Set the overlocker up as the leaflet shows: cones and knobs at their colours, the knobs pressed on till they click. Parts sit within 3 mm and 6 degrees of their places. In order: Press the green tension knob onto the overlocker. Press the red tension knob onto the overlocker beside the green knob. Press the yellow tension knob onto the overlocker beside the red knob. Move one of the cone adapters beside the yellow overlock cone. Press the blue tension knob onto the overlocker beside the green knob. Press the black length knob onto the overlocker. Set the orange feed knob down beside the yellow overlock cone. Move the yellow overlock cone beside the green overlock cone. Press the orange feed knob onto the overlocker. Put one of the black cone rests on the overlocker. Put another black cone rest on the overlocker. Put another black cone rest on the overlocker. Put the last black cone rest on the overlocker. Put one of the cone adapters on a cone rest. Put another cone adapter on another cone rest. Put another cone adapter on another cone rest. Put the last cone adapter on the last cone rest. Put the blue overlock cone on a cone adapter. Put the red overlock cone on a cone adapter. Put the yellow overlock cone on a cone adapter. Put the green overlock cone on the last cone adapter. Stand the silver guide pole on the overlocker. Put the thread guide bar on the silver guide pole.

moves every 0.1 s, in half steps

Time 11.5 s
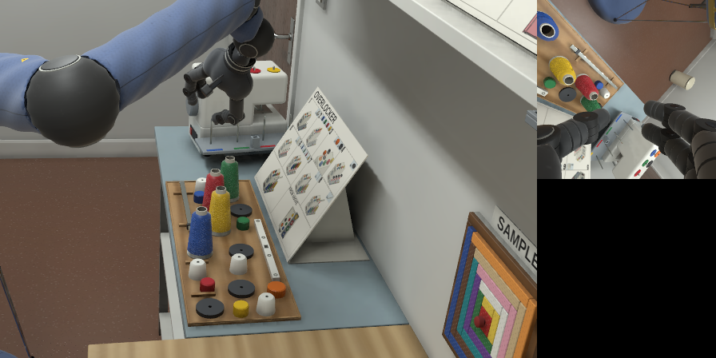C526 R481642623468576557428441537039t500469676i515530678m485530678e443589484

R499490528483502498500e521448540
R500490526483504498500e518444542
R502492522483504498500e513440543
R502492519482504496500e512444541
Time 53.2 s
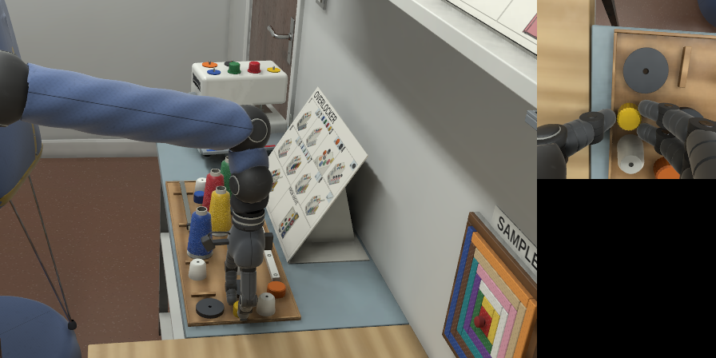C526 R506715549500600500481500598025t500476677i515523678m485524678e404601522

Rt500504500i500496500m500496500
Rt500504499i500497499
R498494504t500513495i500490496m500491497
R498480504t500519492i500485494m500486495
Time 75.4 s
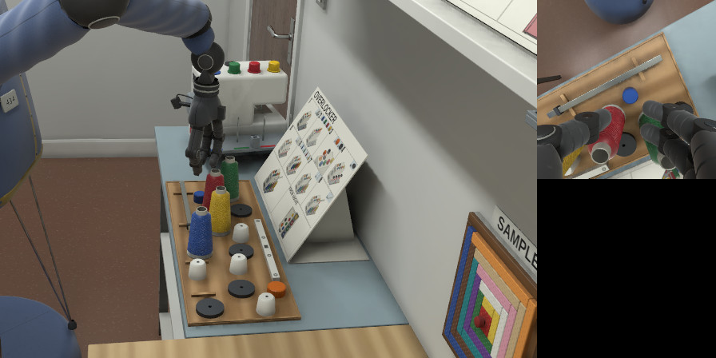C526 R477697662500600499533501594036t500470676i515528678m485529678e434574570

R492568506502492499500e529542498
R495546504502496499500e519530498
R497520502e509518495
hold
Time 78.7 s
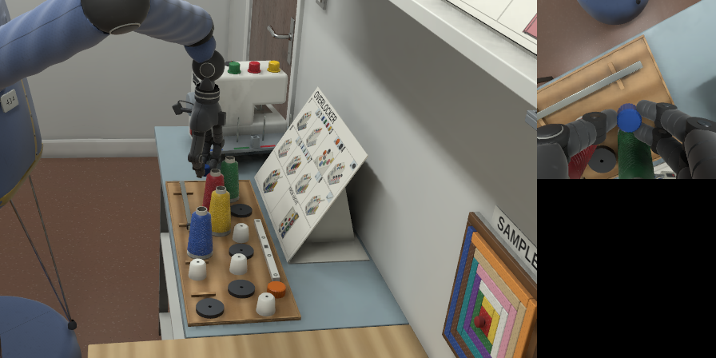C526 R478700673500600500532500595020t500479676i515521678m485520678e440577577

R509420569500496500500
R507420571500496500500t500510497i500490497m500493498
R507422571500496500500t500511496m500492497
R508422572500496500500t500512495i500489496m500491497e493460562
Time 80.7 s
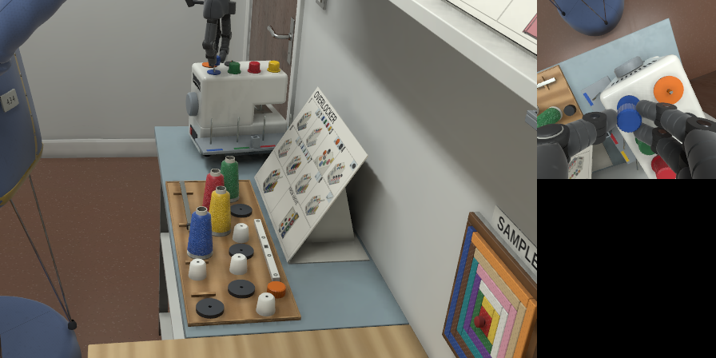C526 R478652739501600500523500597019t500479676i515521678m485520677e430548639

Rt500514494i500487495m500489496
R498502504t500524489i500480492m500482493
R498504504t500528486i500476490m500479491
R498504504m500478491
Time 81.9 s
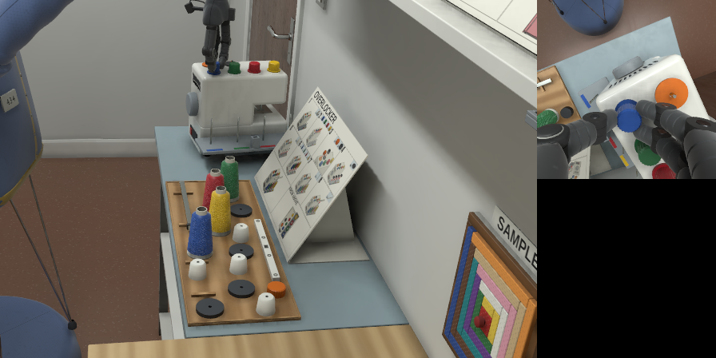C526 R478656740501600500523500597018t500479676i515520678m485519677e433550639

R498508501
R498508501
R497510502t500521491i500482493m500484494
R498514504t500524489i500479491m500482493
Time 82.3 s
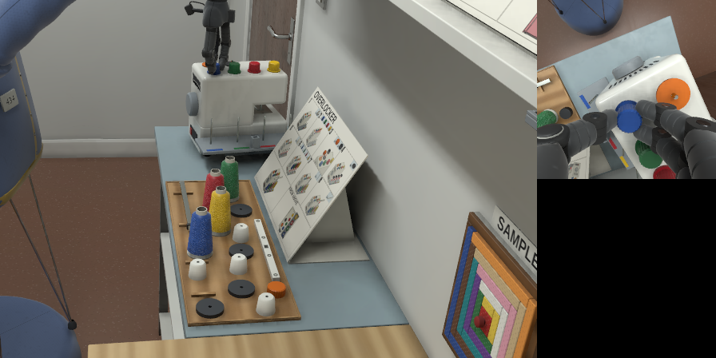C526 R478657740501600500523499597018t500479676i515520678m485519677e434551638

R498516504t500526488i500477491m500480492
Rt500528487i500476490m500479492
Rt500528486i500478491m500479492
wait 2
R497508502t500515494i500488496m500489496
R497504502t500500501i500499500m500499500
R497502502t500499500i500501500m500501500
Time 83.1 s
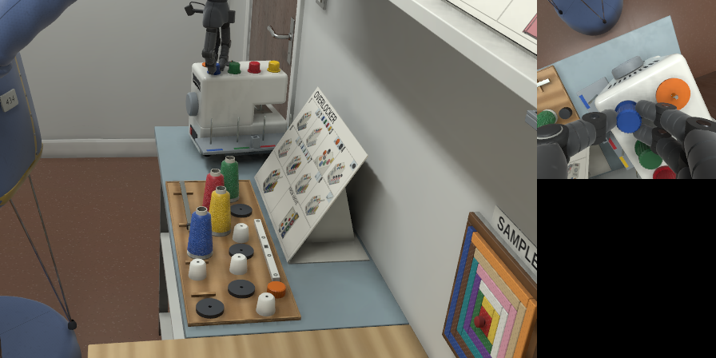C526 R478658740501600501523499597019t500478676i515520677m485519677e434551638

R497496502498498501500t500498500i500502500m500503500
R498482501t500497499i500504500m500504500
R498466497500494500500t500493500i500508500m500509500e480482503
R502458480500484500500t500490500i500510500m500509500
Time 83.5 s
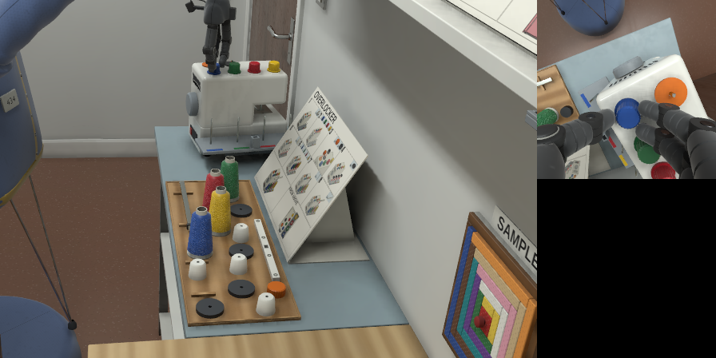C526 R478655740500600500522500598026t500475676i515523678m485522677e432549639

R508458461500474500500t500493501i500507501m500507501
R514466446500466500500m500504501
R517478438500462500500i500501500
R519484437500462500500e478480462
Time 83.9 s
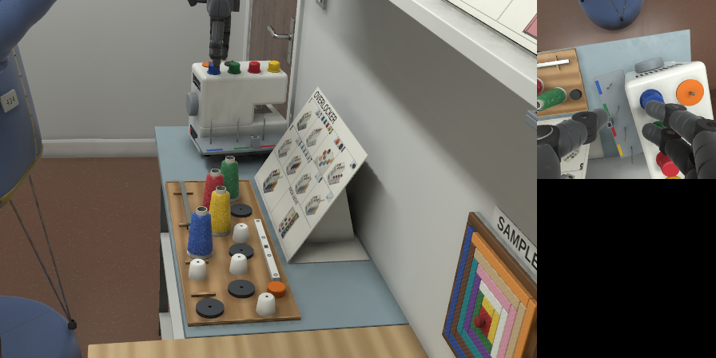C526 R481647728500600501497499600042t500467677i515532678m485531678e426544631

R516488439500462500500
R514490443499462498500
R515494442499462498500
R517496444500462500500
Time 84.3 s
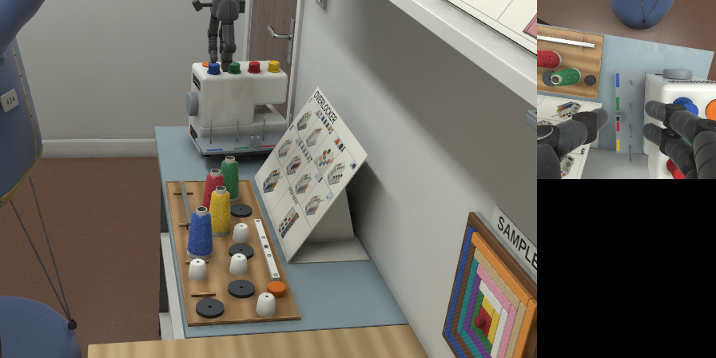C526 R484646717500600501472500596042t500467677i515532678m485531678e421540622

R515500445500464500500e482488474
R512510447497464500500
R510518451499462498500
R512528457500462500500
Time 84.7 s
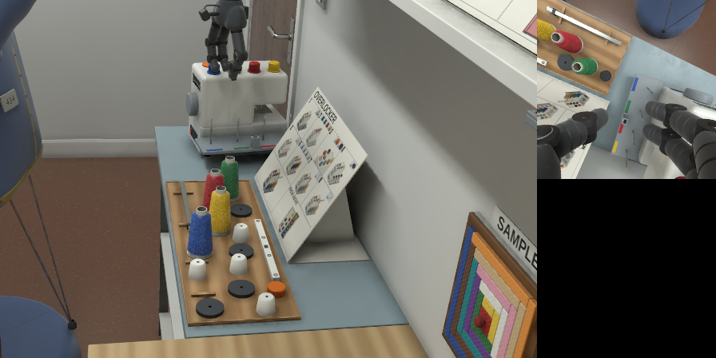C526 R488648703500600500444500583042t500467677i515532678m485531678e418538616

R511536459500462500500
R508542465499462498500
R506542472499462498500
R504546476500462500500e509508493
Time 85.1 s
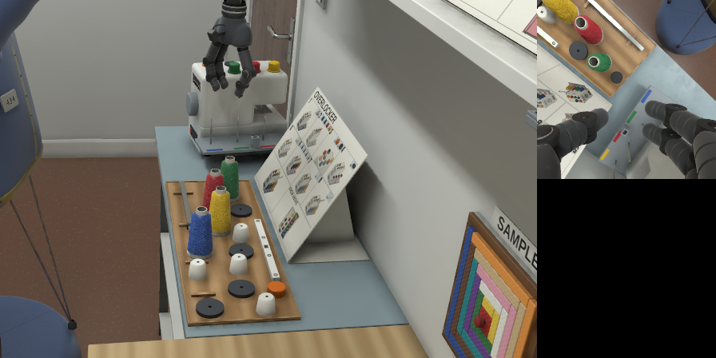C526 R490657695500600500422500563042t500467677i515532678m485531678e419540612

R504548479500464500500
R502552483500464500500e521520488
R502554486500462500500e537536476
R503554488500462500500e537536479
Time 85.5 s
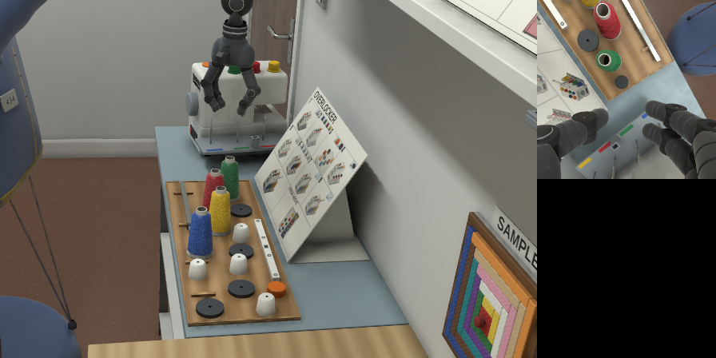C526 R491667691499600500409499542042t500467677i515532678m485531678e423544609

R503554488500462497500
R501556492500462497500e528528491
R498556494500462500500e542542482
R498560494500462500500e542544485
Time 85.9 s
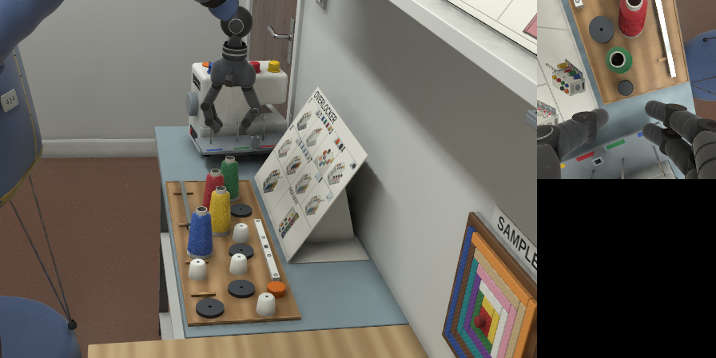C526 R492681688500600500401500511042t500467677i515532678m485531678e429551606

R501562494500464500500e533536494
R500562497500464500500e540546489
R499564498500462500500e544552485
R499566498502462499500
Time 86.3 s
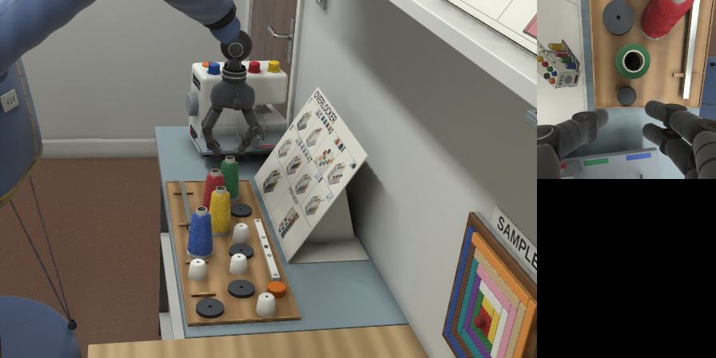C526 R492696687499600500402499483042t500467677i515532678m485531678e438560604

R499566498500466497500e538546493
R497556500499472498500e539554488
R498542501500478500500e531544491
R498520501
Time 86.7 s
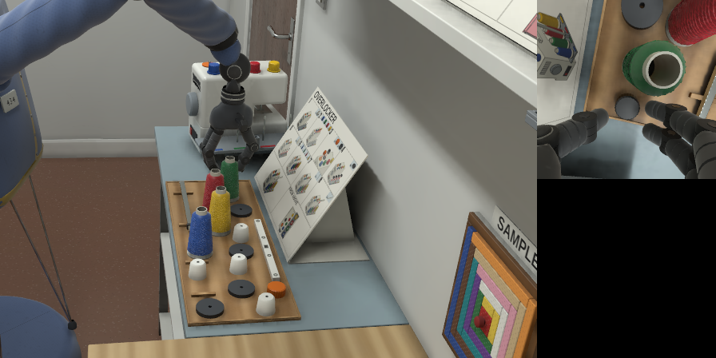C526 R492708686499600500408499462042t500467677i515532678m485531678e444569603

R497504502
hold
hold
R498516501
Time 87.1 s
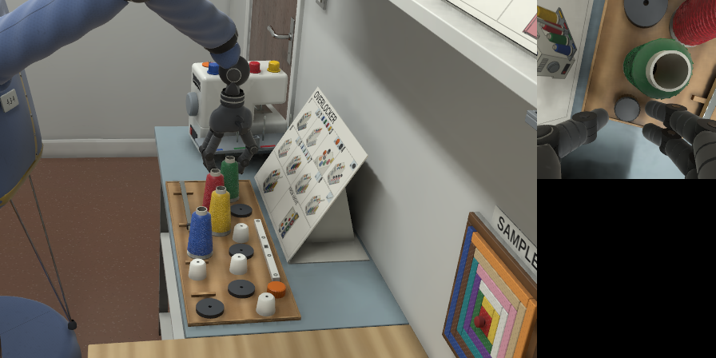C526 R492709687500600500408500461042t500467677i515532678m485531678e445569603

R499532498
R499536498
R498524501
R497512502
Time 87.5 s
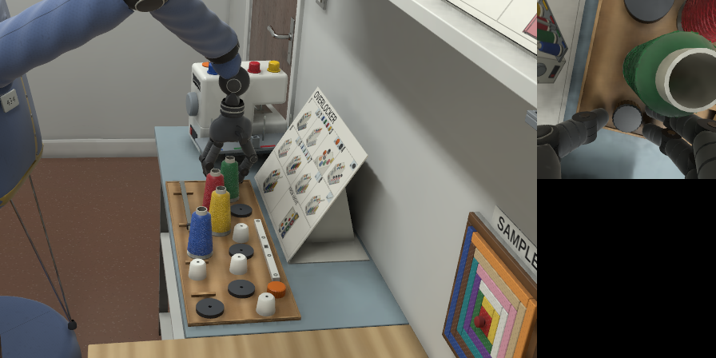C526 R492716686500600500408500461042t500467677i515532678m485531678e448573603

hold
hold
hold
Rt500505500i500495500m500495500
hold
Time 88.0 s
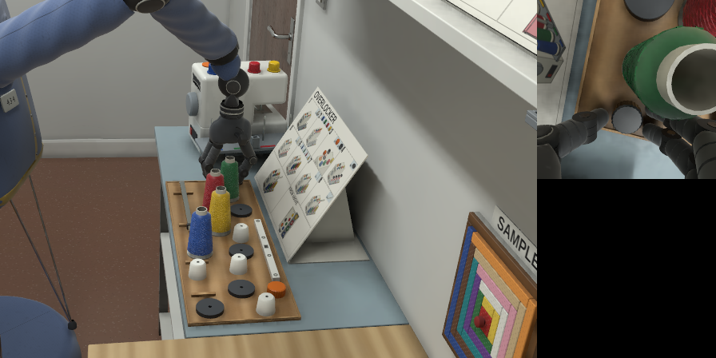C526 R492717686500600500408500461041t500468677i515531678m485530678e448574603

Rt500505500m500495500
Rt500505500i500495500m500496500
Rt500507498i500495499m500495499
Rt500516494i500489496m500488496
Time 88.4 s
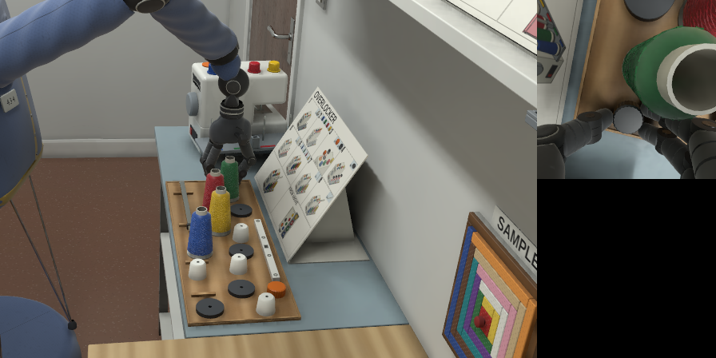C526 R492717686500600500408500461031t500473677i515526678m485526678e448574603

Rt500521492i500485495m500484495
Rt500517494i500487496m500486496
Ri500486496m500486496
Ri500487496m500487496
R498488501t500515495
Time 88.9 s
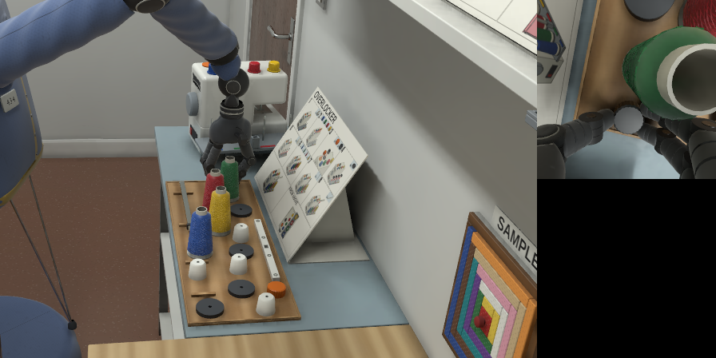C526 R492717686500600500408500461028t500475676i515525677m485525678e448574603

R500472503500498500500i500488497m500488496
R499448506t500514495
R497424510e471460502
R498406520499498498500i500489497e466450512
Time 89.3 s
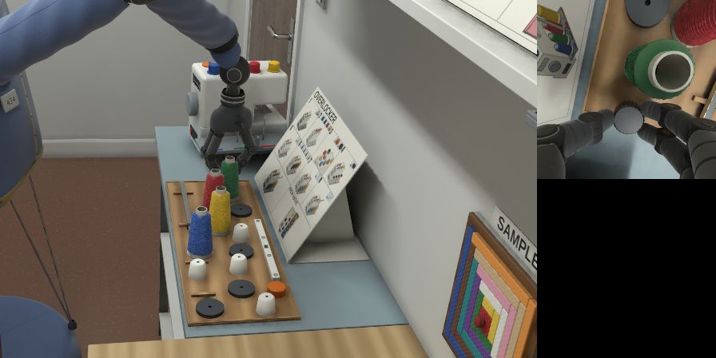C526 R492707687500600500408500460028t500475676i515525678m485525678e444568602

R499398531t500513496m500489497e466450522
R502400542498498501500e471456528
R502402552e474460538
R503406559500496500500t500512496i500490497m500490497e476462547
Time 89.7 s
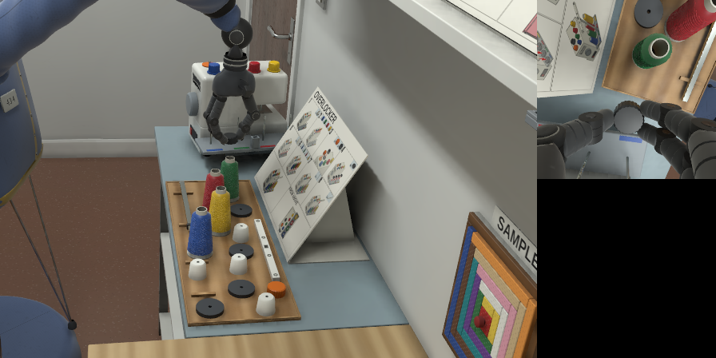C526 R493685695500600500409500459028t500474676i515525678m485525678e437557608

R502412567500496500500e479464554
R503416572e483470562
R503422579500498500500e485474568
R503426582500496500500
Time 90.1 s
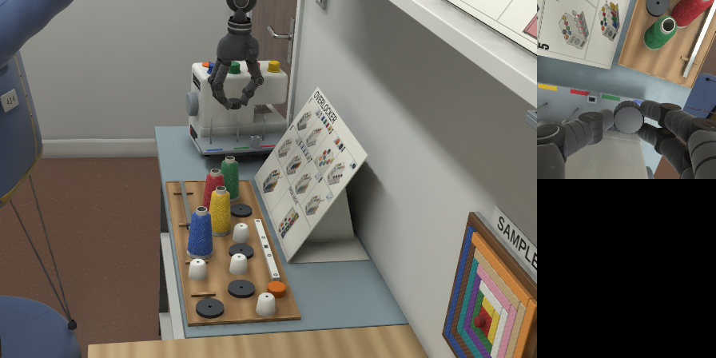C526 R494667710500600500410500457028t500474676i515525678m485525678e432550621

R503428584
R501430586500498500500
R500432587500496500500
R499434590
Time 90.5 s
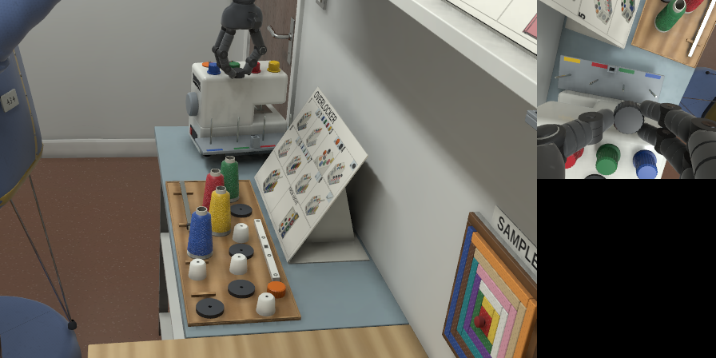C526 R495652728500600500411500454028t500474676i515525678m485525678e428545638

R496438592
R490448594500498500500
R484460599e477500594
R476488595
